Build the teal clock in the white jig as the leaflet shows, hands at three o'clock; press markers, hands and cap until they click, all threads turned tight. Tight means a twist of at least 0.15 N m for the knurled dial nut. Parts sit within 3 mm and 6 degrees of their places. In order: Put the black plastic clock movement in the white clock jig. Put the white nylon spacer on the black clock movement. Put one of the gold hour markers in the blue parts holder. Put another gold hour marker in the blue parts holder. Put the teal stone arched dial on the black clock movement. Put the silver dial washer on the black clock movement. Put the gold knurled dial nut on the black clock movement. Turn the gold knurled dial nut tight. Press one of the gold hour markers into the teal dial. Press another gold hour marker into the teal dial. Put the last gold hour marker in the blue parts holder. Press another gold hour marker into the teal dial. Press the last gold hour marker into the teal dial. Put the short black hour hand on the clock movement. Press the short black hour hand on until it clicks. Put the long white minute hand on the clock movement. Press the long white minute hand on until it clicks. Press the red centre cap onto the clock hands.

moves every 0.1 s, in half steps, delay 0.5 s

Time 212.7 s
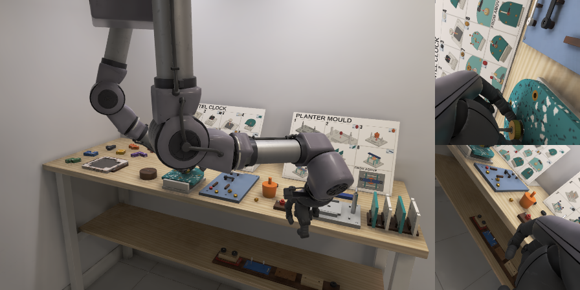C517 R552609422499600502495498600021t515522608i523571610m505543574r489540566l473538559e482539381 L472616541452579539450512414013t514473624i522435625m505455563r488457556l472459551e421535474

Lt502505500i500499500m500500506r500502506l500502505
Li500501500m500501505r500500505l500501504
hold
Lm500500502r500500502
Lm500500501
L500498500t502502501
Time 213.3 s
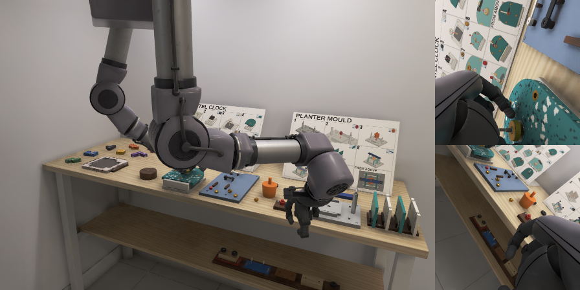C517 R552609422499600502495498600021t515522608i523571610m505543574r489540566l473538559e482539381 L472616542452579539450512414021t514477624i523428625m505456569r489460561l473462556e421535474

L500486500
L500470500
L500460500t500498500
L500460500t499497500
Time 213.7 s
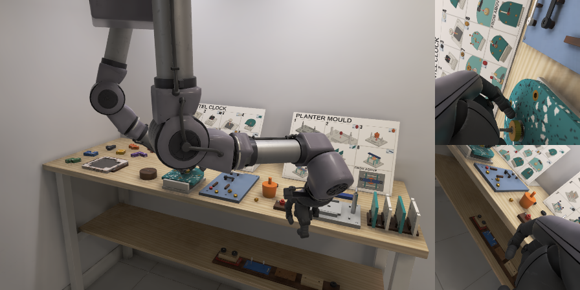C517 R552609422499600502495498600021t515522608i523571610m505543574r489540566l473538559e482539381 L472615542452579539450512414021t514478624i523429625m505457574r489460566l473462559e421535474

L500474500
hold
hold
hold
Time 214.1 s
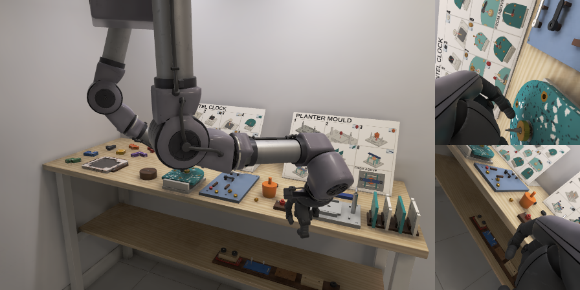C517 R552609422499600502495498600021t515522608i523571610m505543574r489540566l473538559e482539381 L472610541453579539450512414022t516480625i523429625m505457574r489460566l473462559e418534473

Lt500501500i500499501m500500501
Lt499508501i501490502m500499512
Lt499520501i502479502m500487534
Lt500529499i503470498m500456547
Lt500527498i502478498m500442538
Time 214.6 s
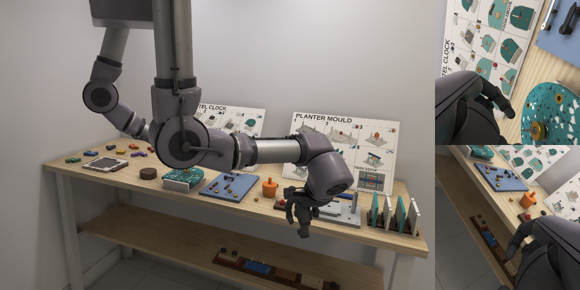C517 R552609422499600502495498600021t515522608i523571610m505543574r489540566l473538559e482539381 L472607541452579539450512414020t515478625i523429625m505457574r489460566l473462559e417533472

Li501485497m500451517
Lm500474502
Lm500490499
hold
hold
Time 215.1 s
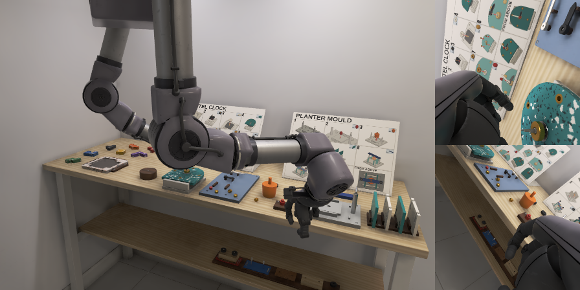C517 R552609422499600502495498600021t515522608i523571610m505543574r489540566l473538559e482539381 L472607541452579539450512414067t515500625i525404627m505433617r489460566l473462559e417533472

hold
hold
L500498500501494498500t500492502i500502501m500502500
L500494500501486494500t500489502i499506501m500506500
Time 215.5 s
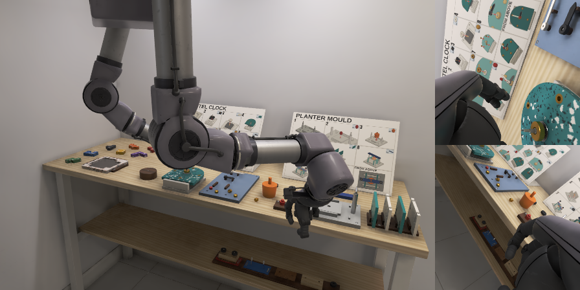C517 R552609422499600502495498600021t515522608i523571610m505543574r489540566l473538559e482539381 L472607541452579539450512414096t515512623i526395625m505394625r489460566l473462559e417533472

L502490501502478489500t500487501i499509500m500509500
L501488503503472488500t500488500i499510500m500511500
L501488503503468488500t500489500i499509500m500511501
L501490503503466488500t500490500i499510500m500511500
L501494503504466486500t500489500i499511500m500511500
L500498500504466486500t500489500i499511500m500511500
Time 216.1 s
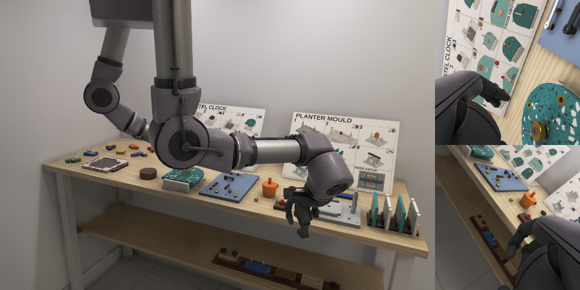C517 R552609422499600502495498600021t515522608i523571610m505543574r489540566l473538559e482539381 L472606541452580536456514411090t515504624i525400626m505397625r489460566l473462559e418534472

L500500500504466486500t500489500i499510500m500511500
L501500503502466485500t500497500i499510500m500511500
L500500504503466488500t500498500i500505500m500505500
L499500502503466488500t500498500i500504500m500505500
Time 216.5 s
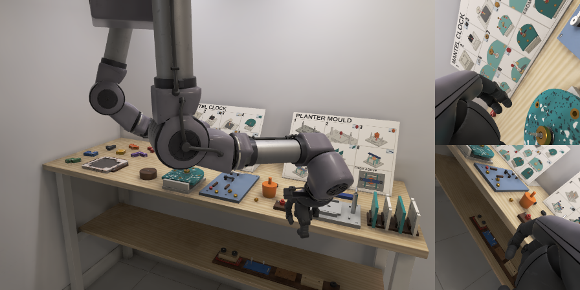C517 R552609422499600502495498600021t515522608i523571610m505543574r489540566l473538559e482539381 L472604542453584527480520404063t515490624i524413626m505411625r489460566l473462559e423535473

L500500500504466486500m500501499
L499498502504466486500t501500500m500501500
L501498503504466486500t500499500i500502500m500501500
L501498503502466485500i500501500
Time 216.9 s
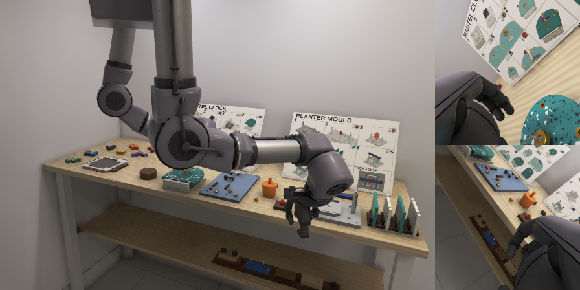C517 R552609422499600502495498600021t515522608i523571610m505543574r489540566l473538559e482539381 L472604542457589517507523403040t515480624i523426626m505425625r489460566l473462559e428536475

L499500502501466487500
L499500502503466488500m500501500
L499500502504466486500
L499500502504466486500
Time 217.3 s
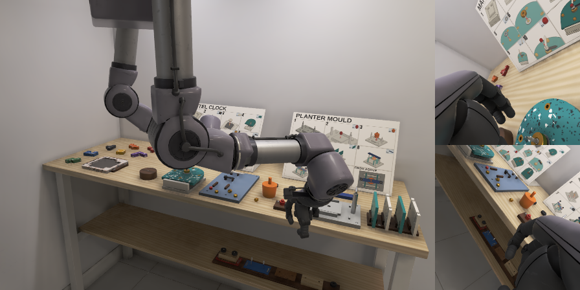C517 R552609422499600502495498600021t515522608i523571610m505543574r489540566l473538559e482539381 L472604542464593510534523409037t515479624i523428626m505427625r489460566l473462559e431537478

L499500502503468488500
L499502502501468487500
L497504501502466485500
L497504501504466486500
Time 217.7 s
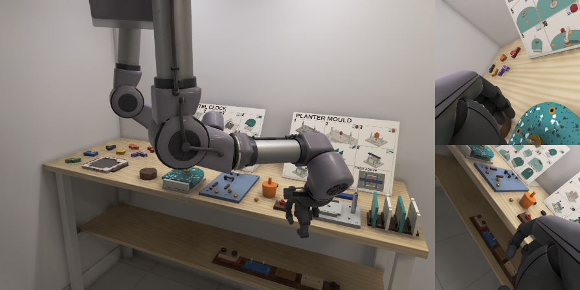C517 R552609422499600502495498600021t515522608i523571610m505543574r489540566l473538559e482539381 L472604542472596503559520421035t515478625i523429626m505428625r489460566l473462559e434538481

L500504500504466486500
L500504500501468487500
L499506502501470487500
L497508501503472488500
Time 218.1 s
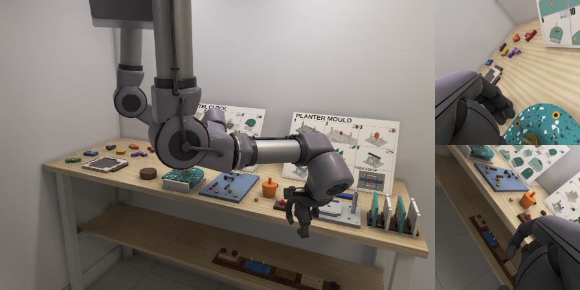C517 R552609422499600502495498600021t515522608i523571610m505543574r489540566l473538559e482539381 L472605542482598500578514439035t515478625i523429626m505428625r489460566l473462559e434538485

L498508499503476490500
L498506499501484494500
L500504500499492497500
hold
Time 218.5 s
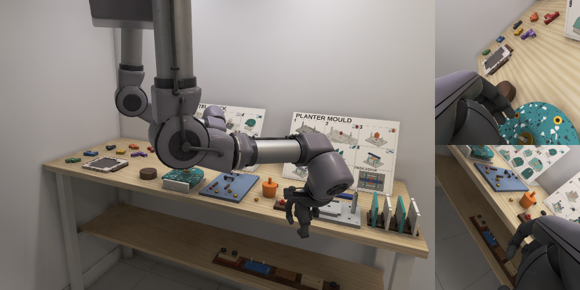C517 R552609422499600502495498600021t515522608i523571610m505543574r489540566l473538559e482539381 L473606542493600499592506461035t515478625i523429626m505428625r489460566l473462559e434538489

hold
hold
L500510500
L498522499
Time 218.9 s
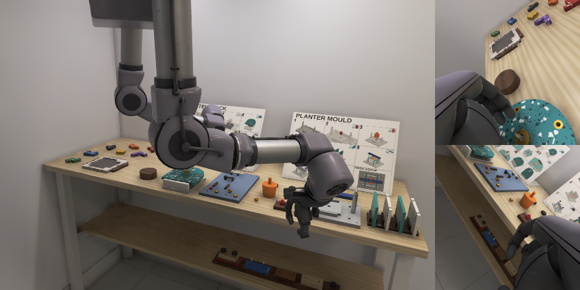C517 R552609422499600502495498600021t515522608i523571610m505543574r489540566l473538559e482539381 L472607542500600500597500475035t515478625i523429626m505428625r489460566l473462559e433537491

L498526499
L498526499
L500526500501500498500
L500524500
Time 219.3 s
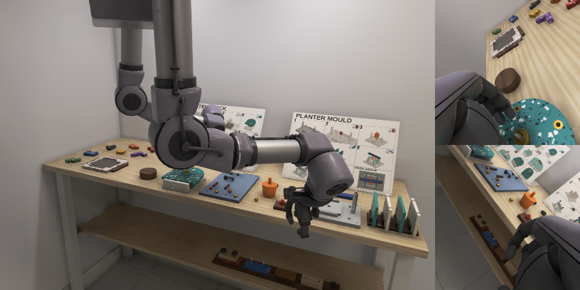C517 R552609422499600502495498600021t515522608i523571610m505543574r489540566l473538559e482539381 L472608542500600500597500476035t515478625i523429626m505428625r489460566l473462559e433537491

L498514499
L500504500
hold
hold
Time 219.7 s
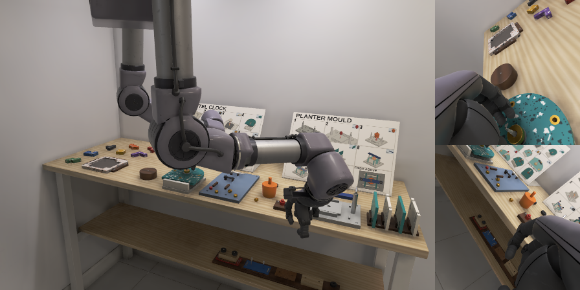C517 R552609422499600502495498600021t515522608i523571610m505543574r489540566l473538559e482539381 L472614542500600500597500476035t515478625i523429626m505428625r489460566l473462559e435538491

L500500500500490500500i500499500
L500500500500476500500
L499500502500460500500
L500500500498450499500
L502500501497454501500
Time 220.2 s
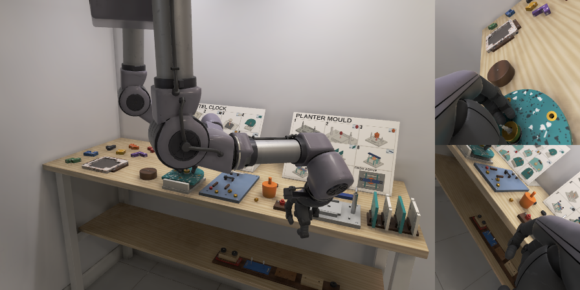C517 R552609422499600502495498600021t515522608i523571610m505543574r489540566l473538559e482539381 L472616542500600500597500476035t515478625i523429626m505428625r489460566l473462559e436538491

L500500500499466502500
L500500500500482500500
hold
hold
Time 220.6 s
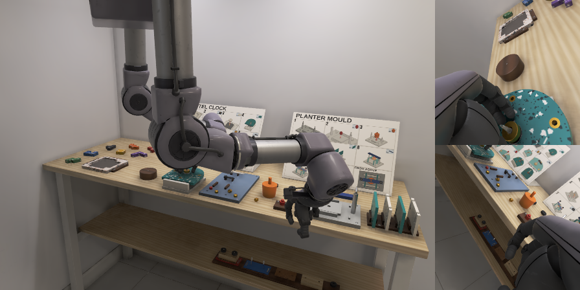C517 R552609422499600502495498600021t515522608i523571610m505543574r489540566l473538559e482539381 L472616542501600500600499506035t515478625i523428626m505428625r489460566l473462559e438537496

Lt500498500i500502500m500502500
Lt500495500i499506500m500505500
Lt500495500
Lt500495500i499506500m500505500
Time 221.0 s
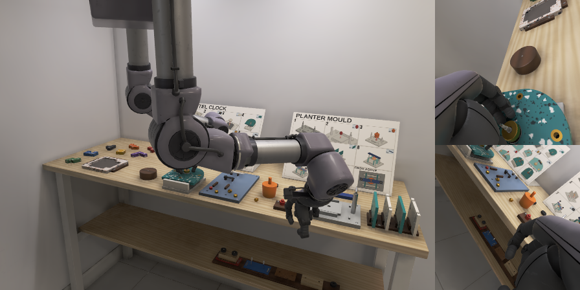C517 R552609422499600502495498600021t515522608i523571610m505543574r489540566l473538559e482539381 L472616542500600500598500518035t515478625i523428626m505428625r489460566l473462559e439537499

Lt500495500i499506500m500505500
Lt500495500i499506500m500505500
Lt500495500i499507500m500505500
Lt501494498i500505498m500503499
Lt502480493i499511496m500508496r500500498l500500498
